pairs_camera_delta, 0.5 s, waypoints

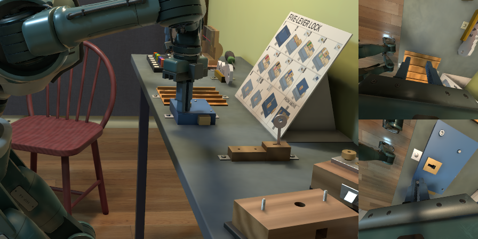R 11 -32 1470, -5 96 28, 71 -16 69, 8. L -9 -239 1786, -6 95 30, 99 0 17, 41. Base. Camera 438, 5 -96 -29

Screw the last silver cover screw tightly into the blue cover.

R: position x=-1 y=+0 z=+1 rotation rx=-3.4 ry=+63.3 rz=+18.9 grip=-8 | L: position x=+0 y=+0 z=+0 | base forward=+0 left=+0 turn_left=+0.0
